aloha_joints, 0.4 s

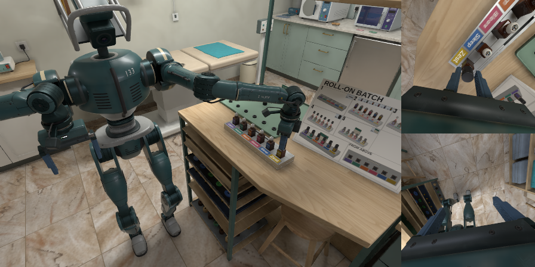R joints 112 54 -91 120 -70 98 -112, 366 -199 232, 0 0 -100, 0 -100 0, 110. L joints 96 1 103 58 78 82 151, 530 499 98, 0 0 -100, -49 87 0, 32. Torso joints 442. Base. Camera 981 -122 685, -70 39 -60, 51 86 -4
[1.670, 0.023, 1.795, 1.021, 1.362, 1.433, 2.636, 0.29, 1.963, 0.934, -1.596, 2.093, -1.222, 1.703, -1.962, 1.00, 0.442, 0.000, 0.000, 0.000]

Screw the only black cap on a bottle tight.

[1.666, 0.023, 1.789, 1.019, 1.369, 1.437, 2.748, 0.29, 1.962, 0.934, -1.596, 2.093, -1.222, 1.703, -1.962, 1.00, 0.442, 0.000, 0.000, 0.000]
